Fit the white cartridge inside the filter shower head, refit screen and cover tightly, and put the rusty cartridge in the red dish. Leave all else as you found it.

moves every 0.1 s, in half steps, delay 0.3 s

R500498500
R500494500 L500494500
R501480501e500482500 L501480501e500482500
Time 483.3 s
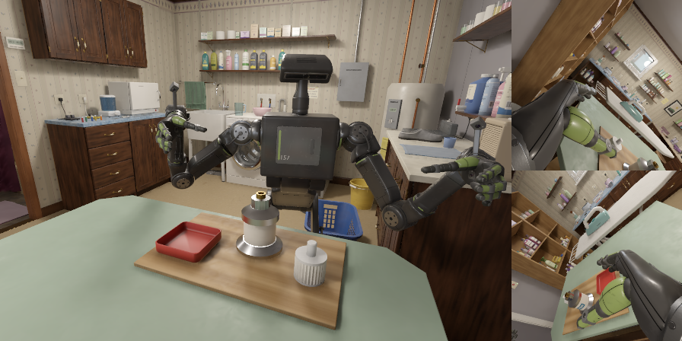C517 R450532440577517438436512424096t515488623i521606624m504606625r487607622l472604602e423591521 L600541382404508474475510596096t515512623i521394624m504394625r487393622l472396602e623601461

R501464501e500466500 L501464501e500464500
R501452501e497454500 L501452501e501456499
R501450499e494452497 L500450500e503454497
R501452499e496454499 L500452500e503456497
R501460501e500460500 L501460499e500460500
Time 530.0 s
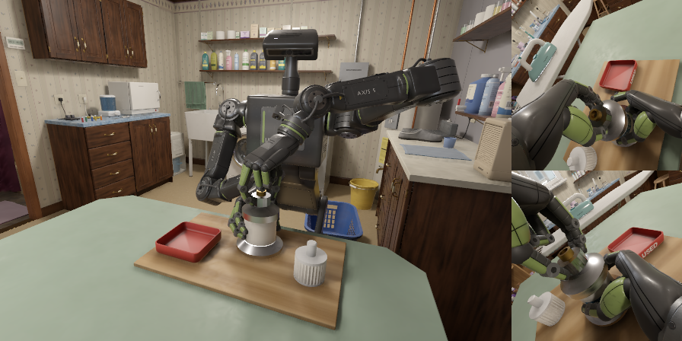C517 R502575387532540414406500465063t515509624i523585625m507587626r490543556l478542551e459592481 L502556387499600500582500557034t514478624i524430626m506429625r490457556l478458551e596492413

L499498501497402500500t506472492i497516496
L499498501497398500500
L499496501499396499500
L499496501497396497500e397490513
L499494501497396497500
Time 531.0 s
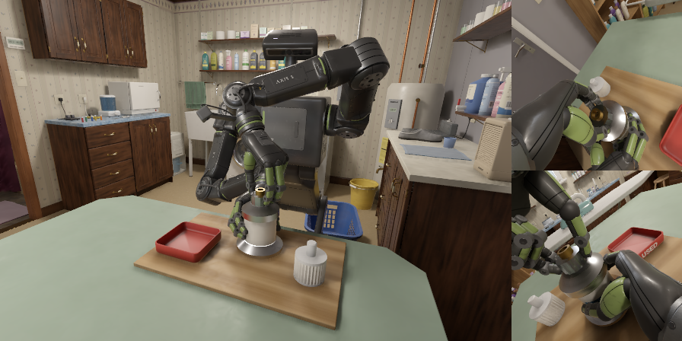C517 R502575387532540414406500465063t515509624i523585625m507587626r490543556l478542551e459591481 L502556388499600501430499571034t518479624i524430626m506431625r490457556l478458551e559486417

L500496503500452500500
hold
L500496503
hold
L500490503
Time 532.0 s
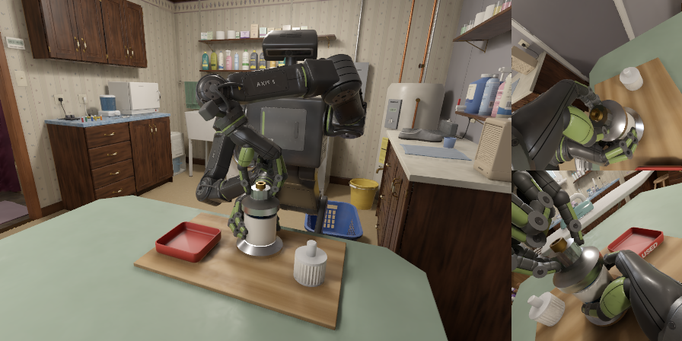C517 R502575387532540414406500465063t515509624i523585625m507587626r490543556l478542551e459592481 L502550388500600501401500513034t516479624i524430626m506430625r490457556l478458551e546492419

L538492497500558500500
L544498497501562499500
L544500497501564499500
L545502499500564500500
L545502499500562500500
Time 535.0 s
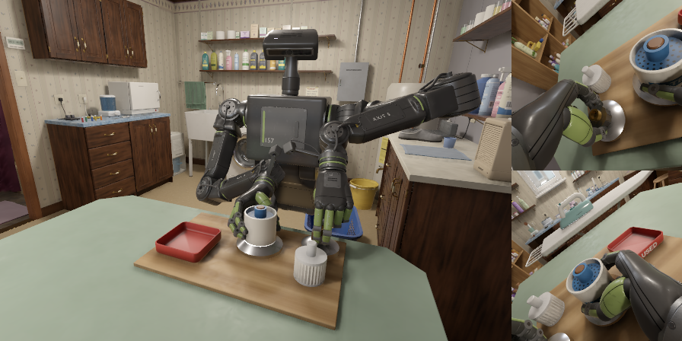C517 R502576387532540414406500465063t516508624i525585625m507587625r490543556l478542551e459591482 L536576384500600500520500598035t513479624i524429625m507429626r490457556l478458551e613502416

Lt501509500i500490500m500490500r500502504l500502504
Lt501505500i500494500m500493500l500501503
Lm500497500r500502506l501502505
Lr500500504l501500503
L499496501i500501500r500500504l500500503
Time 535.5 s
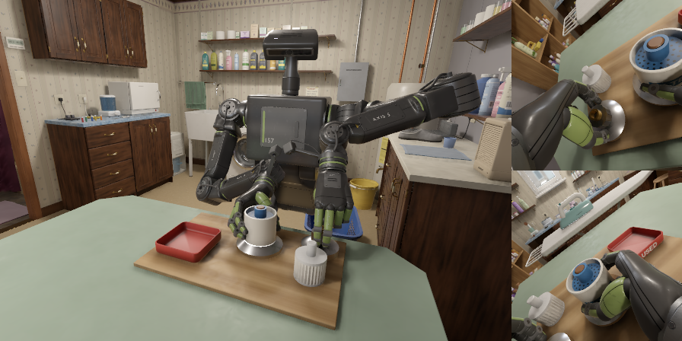C517 R502576387532540414406500465063t516508624i525585625m507587625r490543556l478542551e459591482 L536576384500600500520500598052t514487624i524420626m507420626r490458558l478460553e613502416

L499488501r500500502l500500502
L499468501t500499501r500500502
Rt506558479i496468493 L499448501500504500500r500500502l501500501
L499440504501514499500t500499500l501500501
L500440503500528500500r500501501e528482526
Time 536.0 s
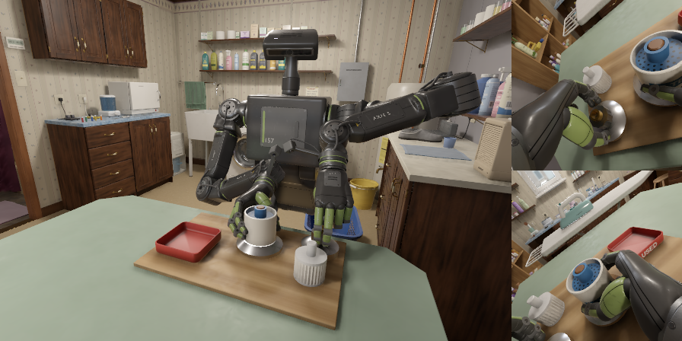C517 R502576387532540414406500465063t516508624i525585625m507587625r490543556l478542551e459591482 L536573384500600500520500598053t515487624i523420626m507419626r490459564l478460558e613501416

L499442501500546500500l500501501
L494446503501558499500
L483456503501562499500
L469466504500564500500
L456482506500564500500
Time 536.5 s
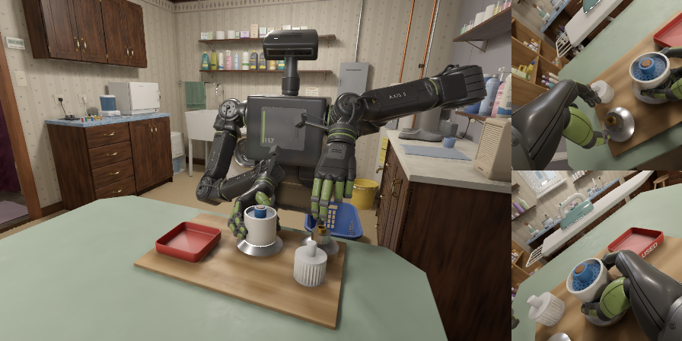C517 R502576387532540414406500465063t516509624i524585625m507587625r490543556l478542551e459592481 L536559385500600500546500589052t515486624i523420626m507419626r490460566l479461559e620498422

L444494508500564500500e470504477
L438500508500564500500
L435502508500564500500
L437504506500564500500
L438502508500562500500
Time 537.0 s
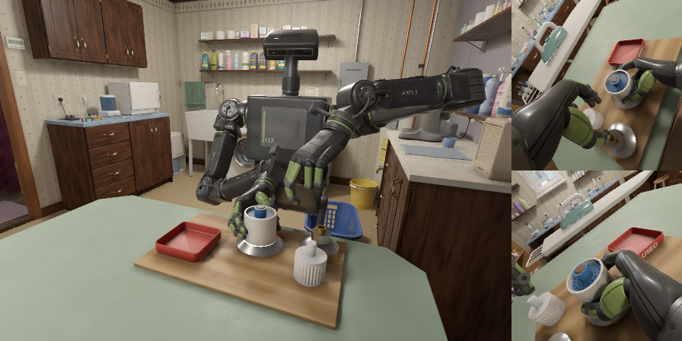C517 R502576387532540414406500465063t516508624i524585625m507587625r490543556l478542551e459592482 L525553385500600500588500547052t515486624i523420626m507419626r490460566l479461560e619499420

L439502509500560500500
L444502508499556501500e431522471
L456500506499546501500e440514479
L470498505500532500500
L485500505500516500500
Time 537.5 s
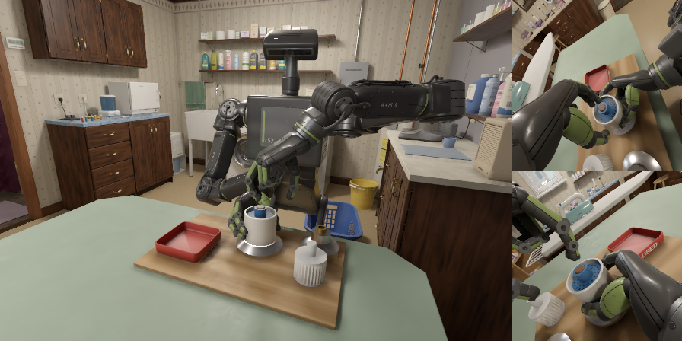C517 R502576387532540414406500465063t516508624i524585625m507587625r490543556l478542551e459591482 L508554387500600501600500491052t515486624i523420626m507419626r490460566l479461560e602506410

hold
hold
L499510499t500498500i500503500m500503500
L497520497t500495500i500505500m500511500
L499522499i500505500m500506500
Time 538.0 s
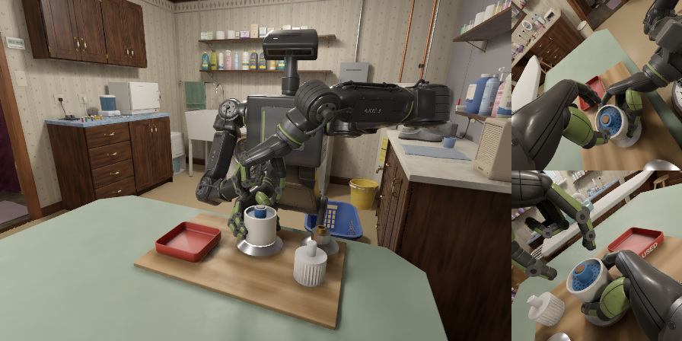C517 R502576387532540414406500465063t516509624i524585625m507587625r490543556l478542551e459592481 L502555388500600500596500471052t515486624i523420626m507419626r490460566l479461560e592508407

L497518500t500496500i500505500m500506500
L499514501t500496500i500506500
L499514501t500496500i500504500
L499516501t500496500
L500514503t501494499i500504499m500504499
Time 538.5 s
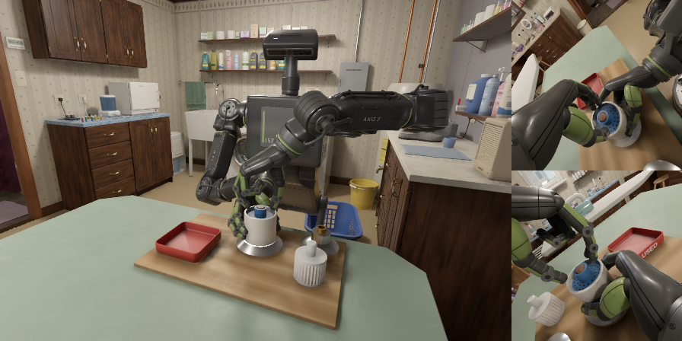C517 R502576387532540414406500465063t516508624i524585625m507587625r490543556l478542551e459592481 L502560387500600500596500471039t515481624i523426626m507428626r490460566l479461560e592511406

L500506503t500498500i501500500m500500499
L499504501i500499500m500498500
hold
L497498503t500501500
Rt504546488i498475496m499476494 Lt500496500i500505500m500503501
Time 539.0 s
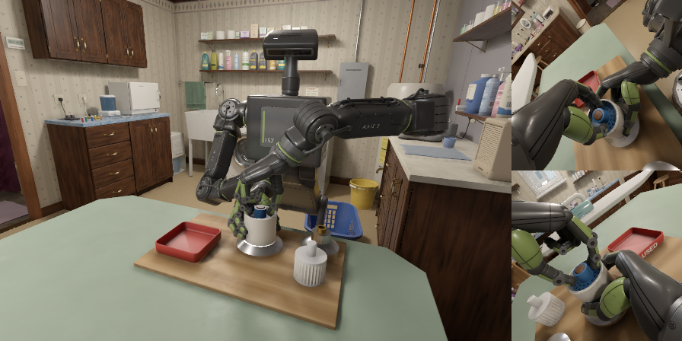C517 R502576387532540414406500465063t516509624i524585625m507587625r490543556l478542551e459592481 L502563387500600500596500471030t515476624i524431625m507432624r490460566l479461560e592513406

Rt501516499i499492500m499492499
Rt500499500i500501500m500501500 Lt500496500i500505500m500503501
Rt500497500i500503500m500503500 Lt500501500i500505500m500505500
Rt500496499i500505500m500505500 Li500503500m500505500
Rt500485499i500513500m500515500r500500503l501498502 Li500500499m500505500
Rt499489500i500511500m500511500r500499504l500499503 Li500499500m500505500
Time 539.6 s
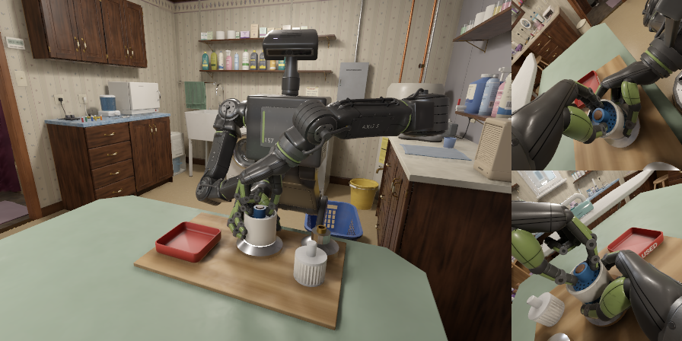C517 R502576387532540414406500465068t516505624i524587625m507589625r490543556l478542551e459592482 L502563387500600500596500471023t515474624i524435626m507436625r490460566l479461560e592513406

Rt499496500i500503500m500503500r500498507l500498505 Lt501490498i499506499m499504498r500500499l500500499
Rt499503501i500497500m499494500r500499504l500500504 Lt501482496i499509498m499506497r500500497l501500497
Rt500504500r500501503l500500502 Lt501485496i499507498m500504497
Rr500500502l501500502 Lt501484496i499508498m500505498r500500497l501499497
Rr500499503 Lt502482495i499510497m500506497r500500497l501499497
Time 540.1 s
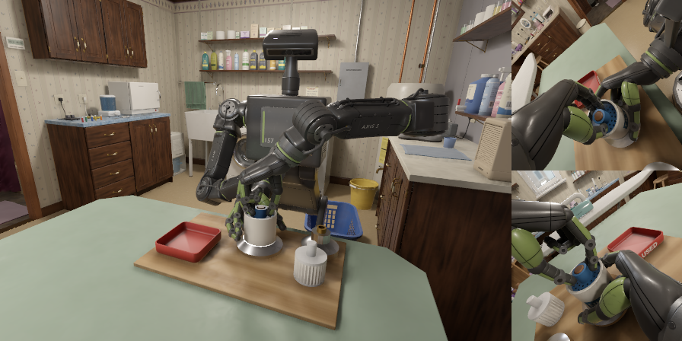C517 R502576387532540414406500465087t515496624i524596626m507598626r490541562l478540556e459592482 L502564387500600500596500471020t515473624i524438625m506440625r490460565l479461558e592513406

R499494504l500500502 L500494503t502482495m500508497r500500497
R497478509l500500501 L500480503t502480494i498512496m500509496r500500497l500500498
R496458510r500500501 L499462501r500500497l500500498e499478504
R495446509506496503500l501499501 L497450503l500500498
R496444507510490507500 L497448503t502479493i497513496m499509496r500499498l500499498
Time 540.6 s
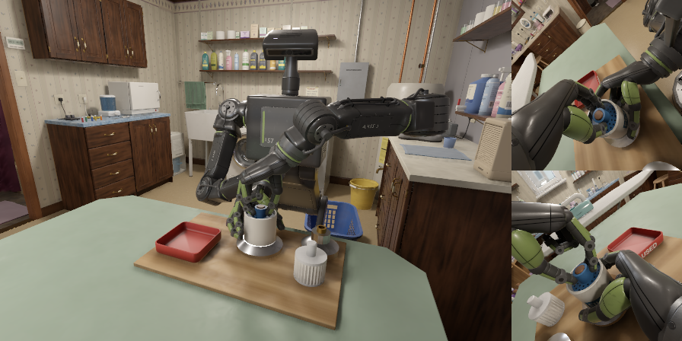C517 R502574387532540414406500465082t516498624i524595626m506595626r490540566l478540559e459591481 L502562387500600500596500471018t515472624i525437626m507440625r490460560l479460554e592512406

R497450503514484508500e487470464 L499448504t503476492i497514495m499511495
R499458499516482509500e485466461 L500450503t503474491i497516495m499512495l500499499
R498460496517482511500e489464462 L499452501t503473490i497517494r499499499l500499499
R498460496519482509500e493462463 L499460501
R500462497517482508500 L500476503r500499499
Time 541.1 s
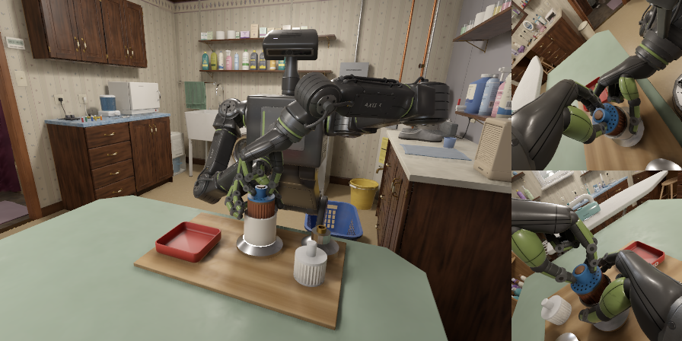C517 R501562389537549421410499457082t516498624i524596626m506595626r490540566l479539560e459587475 L502550387500600500596500471018t515472624i524437626m506440625r491460557l479459552e592507407

R500466497516484509500 L500492503499498499500
R500474497512488508500e491468472 Lm499512494r500498499
R499480499509492505500e487472479 L500496503500500500500
R499490501e490484490
R499494501500498500500 L497496503
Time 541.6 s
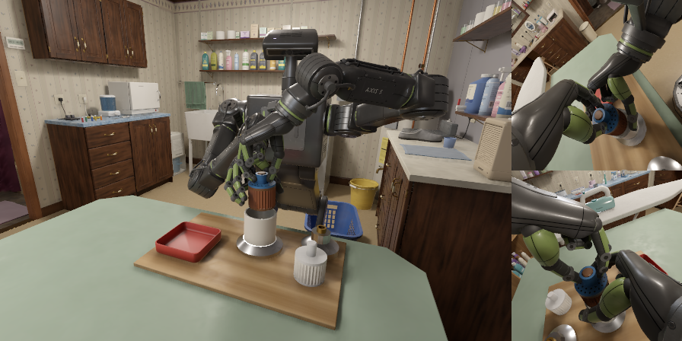C517 R502553387543564437418500443082t516498624i524596626m506595626r490540566l479539560e457577465 L502544387500600500596500472018t515472624i523438626m506441625r490458556l478459551e591504408

hold
hold
hold
hold
R500496506t499514501i500489500m500489500
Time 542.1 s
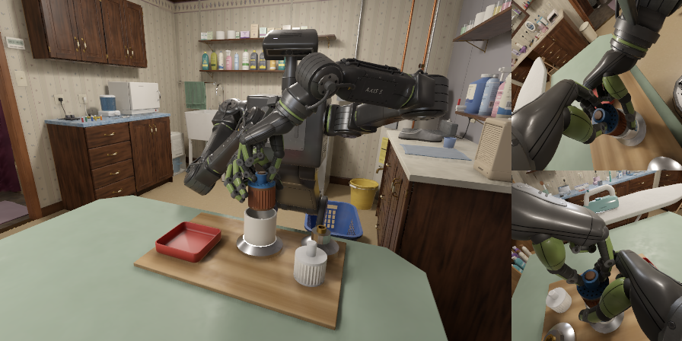C517 R501552387544567440420500441083t516498624i524596626m506595626r490540566l479539560e455573463 L502544387500600500596500472018t515472624i523438626m506441625r490457556l478458551e591504408

Re490490496
R500498506t500512500i500489500m500489500e483486495
R500498506t500508500i500489500m500490500e486486495 L499496501
Rt500507500i500495500m500495500e487486496
Rt500498500i500501500m500499500
Rt500509499i500496500m500495499r500500498l500500499e487486496
Rt501520497i499490499m500489497r500500497l500500497 L500496503
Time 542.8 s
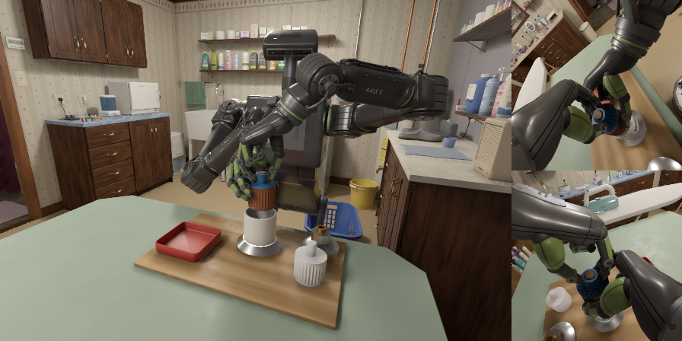C517 R502552388544567440419500441055t515512625i524582626m506582626r490540566l479539560e451570462 L502544387500600500596500472017t515472624i523438626m506441625r490457556l478458551e591504408

Rt501528494i499485498m500485496r500500497l501500497e487486496 Lt502473490m500510495
R499498504r500500497e484484496 L497494503
R499500504t501529494i499484498m500483496r500500497l501501497e487486496 L497484503
Rr500500497e489486498 L497474503
Rr500500497l500500498 L497466503
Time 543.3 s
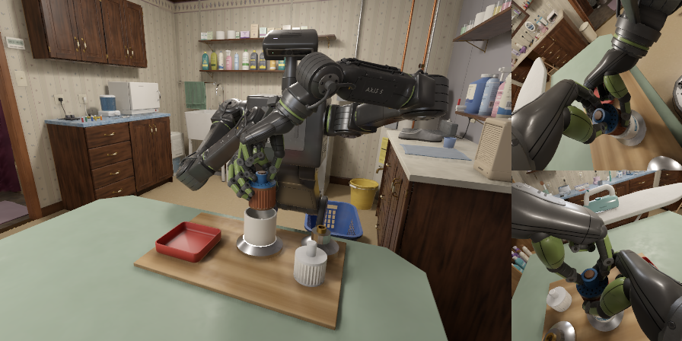C517 R502552388544567440420500440052t515514625i523581625m506581625r490540564l479539557e448568461 L502544387500600500596500472017t515472624i523438626m506441625r490457556l478458551e591504408

Rr500500497l500500498 L499464504
L500464503
L499464501
Rt499530493r500501498l500501499 L497466503
R499500501 L500474503
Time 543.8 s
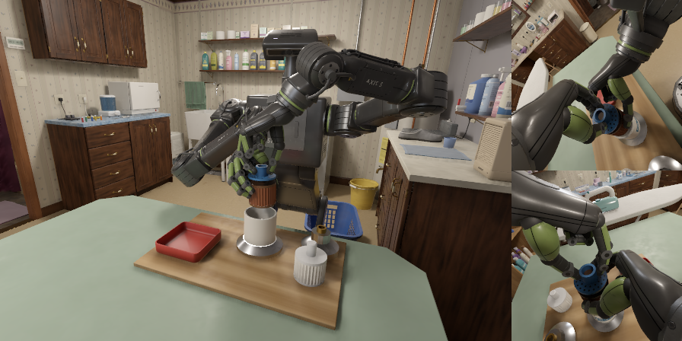C517 R502551388544566439420500440052t517513625i524580625m507580625r490540559l479540553e446565461 L502538387500600500596500472017t515472624i523438626m506441625r490457556l478458551e590501409

L500486503
Ri499486498r499501499l500501499
hold
hold
Rt503530494r500502499
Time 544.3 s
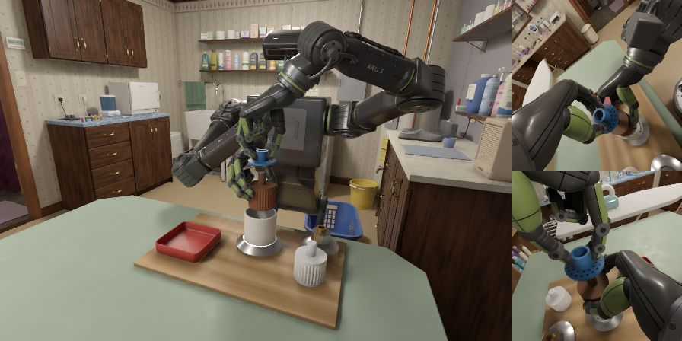C517 R502552388544567440420500441052t514513624i524580625m507580625r490541556l478541551e446565461 L502532387500600500596500472017t514472624i523438626m506441625r490457556l478458551e589499409

Li498518493
hold
L500500503
hold
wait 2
L490500482500494500500e482494499
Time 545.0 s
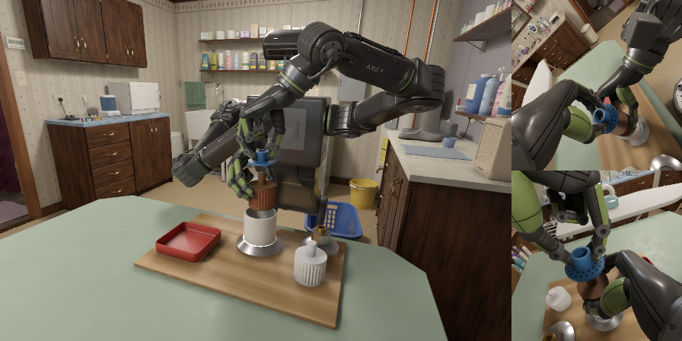C517 R502552388544567440420500441052t515513625i524580625m507580625r490543556l478542551e446565461 L502532387500600500596500472017t514472624i525438626m506441625r490457556l478458551e589499409

R496496504500502500500 L480502457500486500500
R477496519500506500500e470484505 L470506436499478499500
R453496535500510500500e441468513 L463514422497472500500t505473490
R430496552500514500500e429472526 L465532426497474500500
R419496564500518500500e438490537 L471554437500478500500
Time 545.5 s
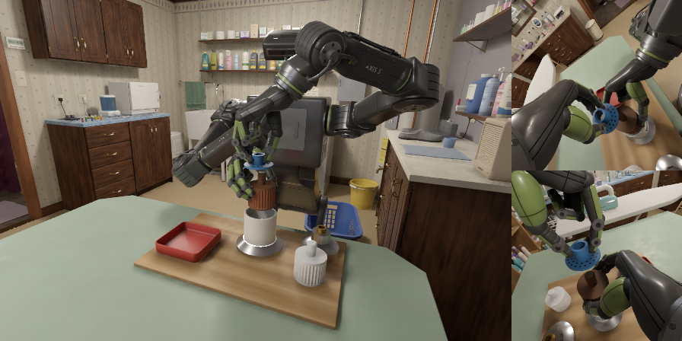C517 R501552389543567440419500441052t515513625i524580625m507580625r490543556l478542551e446565461 L499533380500600501598500479017t513472624i525438626m506441625r490457556l478458551e586499409

R416496566500520500500e445504544 L483574460499486501500
R417500565501520499500e448508550 L492588482
R420512562501520501500e451512558 L500594494
R428528556501520501500e457520564 L500594500
R450558538t504530493i498486498e467530570 L501592501
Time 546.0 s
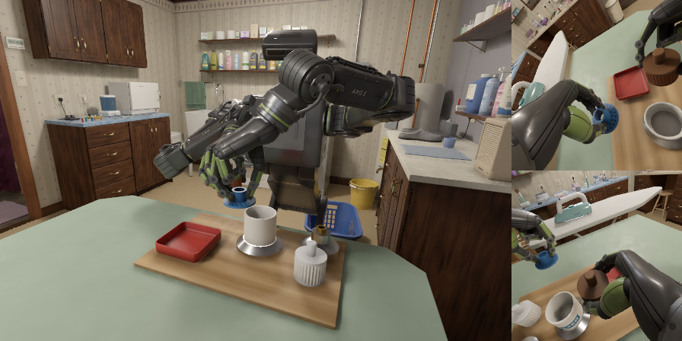C517 R481552404534566433411500455052t515513625i524580625m507580625r490543556l478542551e429561469 L492548363500600500600500497017t514472624i525438626m506441625r490457556l478458551e573505407

R474580519500504500500e475536570 L500588503
R493576507500502500500e488530551 L501568501
R500560503e503532538 L501550501t506473490i496518492
R501540501e507528528 L503532503
R500524503e503516517 L502520504
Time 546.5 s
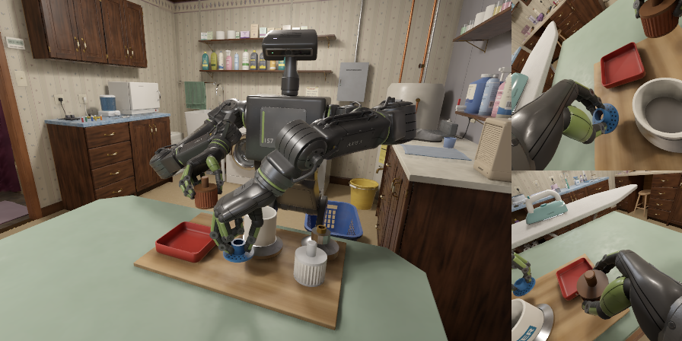C517 R467568414526567430406500465052t517513625i524580625m506580625r490543556l478542551e418569489 L491575363500600500600500498017t514472624i525438626m506441625r490457556l478458551e575519404

R500518503t501530494e500508511 L500516503
R501516501e499506510 L501516501
R501508501e499502504 L501508501
Lt502473490i497519493m500508496
hold
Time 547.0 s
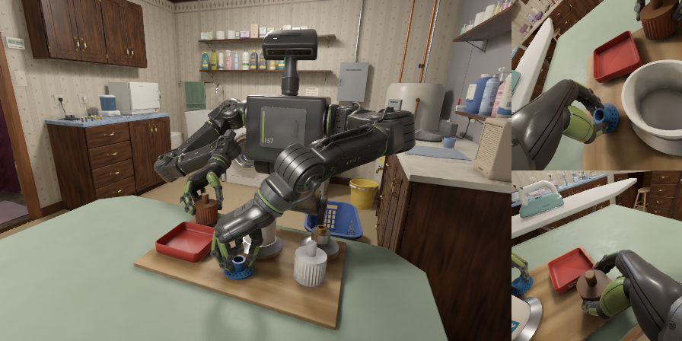C517 R466576414526567430406500465052t517513625i524580625m506580625r490543556l478542551e419573494 L491581363500600500600500498017t517472624i523438625m506442625r490457556l478458551e575522404

R501498501
hold
hold
hold
R503500500t500530493m499485497 Lt501473491
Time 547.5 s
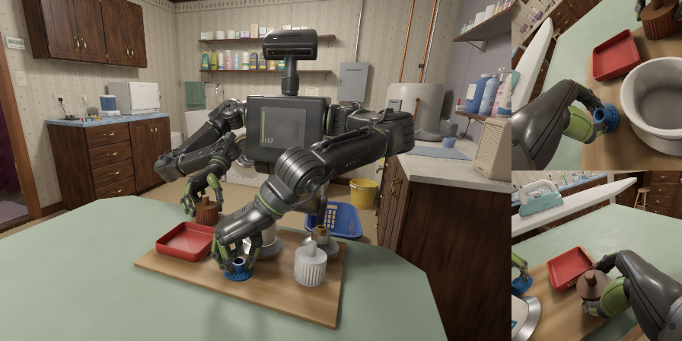C517 R467577414526567430406500465052t516513625i524580625m506580625r490543556l478542551e419574495 L491582363500600500600500498017t517472624i523437625m507442625r490457556l478458551e575523404

hold
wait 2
Rt501515498i500493499m500492498 Lt500486496i499510497m500504498
R501498501t501500500i500499500m500499500 L501498501t501500500i500500501m500501500
R501496501t500498500i500502500m500502500 Lt500502500i500498500m500498500
Rt500497500i500504500m500504500 L501494501t500504500i499496500m500496500
